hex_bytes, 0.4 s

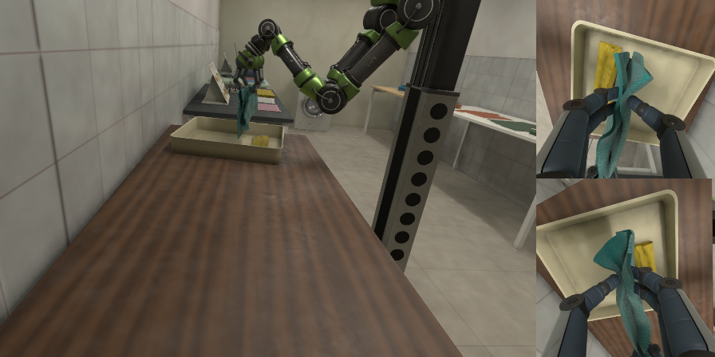R -54 174 1495, 0 100 -1, 98 -1 -20, 6, tips 0 -16 145, 12 8 147, -12 8 146. L -71 174 1322, 0 100 0, -100 0 -8, 6, tips 0 10 145, 12 -14 147, -12 -14 146. Base. Camera 1249, 4 37 93, 99 -10 0

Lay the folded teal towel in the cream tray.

86E73EB4F8138047FAFFF8008008008008008008008008007788A8B5A800800800FFF800800800800800800800800800800800800
